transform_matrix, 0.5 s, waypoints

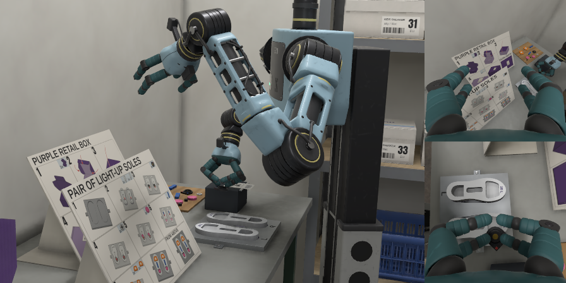R 243 -140 116, 21 47 -86, 91 -41 1, 4, tips 19 -12 107, 19 9 107, -19 15 109, -19 -15 109. L 411 199 454, 44 -69 -57, -85 -53 0, 85, tips 19 51 131, 19 -51 131, -19 -51 131, -19 51 131. Base. Camera 383 1580 592, -7 -98 -19, -100 6 3
right matrix: 0.347 0.913 0.215 0.243 0.784 -0.408 0.468 -0.140 0.515 0.006 -0.857 0.116; gripper: 0.004; thumb: 0.019 -0.012 0.107; index: 0.019 0.009 0.107; middle: -0.019 0.015 0.109; ring: -0.019 -0.015 0.109
left matrix: 0.305 -0.846 0.436 0.411 -0.484 -0.533 -0.694 0.199 0.820 0.001 -0.573 0.454; gripper: 0.085; thumb: 0.019 0.051 0.131; index: 0.019 -0.051 0.131; middle: -0.019 -0.051 0.131; ring: -0.019 0.051 0.131
base: 0.000 0.000 0.000

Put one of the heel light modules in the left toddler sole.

right matrix: -0.184 0.977 -0.110 0.180 0.836 0.214 0.506 -0.014 0.518 0.001 -0.855 0.108; middle: -0.019 0.011 0.106; ring: -0.019 -0.010 0.106
left matrix: 0.305 -0.846 0.436 0.412 -0.485 -0.532 -0.694 0.199 0.819 0.000 -0.573 0.454; gripper: 0.086; middle: -0.019 -0.052 0.131
